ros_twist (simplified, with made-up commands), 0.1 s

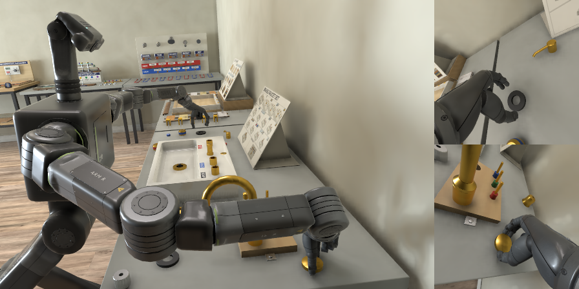R 607 -326 14, 0 0 -100, 39 92 0, 42, tips 15 17 124, 23 74 125, 6 74 125, -10 40 63, -21 39 57. L 399 799 51, 1 0 -100, -92 -38 -1, 65, tips 15 -7 125, 24 -86 126, 6 -86 126, -10 -40 66, -21 -39 60. Base. Camera 361 -895 519, 7 94 -33, 99 -10 -6

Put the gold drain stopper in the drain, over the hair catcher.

right_twist: {linear: {x: 0.000, y: 0.000, z: 0.084}, angular: {x: -0.02, y: 0.01, z: 0.04}}
right_gripper: {position: 0.027}
right_thumb: {thumb_x: 0.000, thumb_y: 0.000, thumb_z: 0.000}
right_index: {index_x: 0.000, index_y: 0.000, index_z: 0.000}
right_middle: {middle_x: 0.000, middle_y: 0.000, middle_z: 0.000}
right_ring: {ring_x: 0.000, ring_y: 0.000, ring_z: 0.000}
right_little: {little_x: 0.000, little_y: 0.000, little_z: 0.000}
left_twist: {linear: {x: 0.000, y: 0.000, z: 0.000}, angular: {x: 0.00, y: 0.00, z: 0.00}}
left_gripper: {position: 0.064}
left_thumb: {thumb_x: 0.000, thumb_y: 0.000, thumb_z: 0.000}
left_index: {index_x: 0.000, index_y: 0.000, index_z: 0.000}
left_middle: {middle_x: 0.000, middle_y: 0.000, middle_z: 0.000}
left_ring: {ring_x: 0.000, ring_y: 0.000, ring_z: 0.000}
left_little: {little_x: 0.000, little_y: 0.000, little_z: 0.000}
cmd_vel: {linear: {x: 0.000, y: 0.000}, angular: {z: 0.00}}
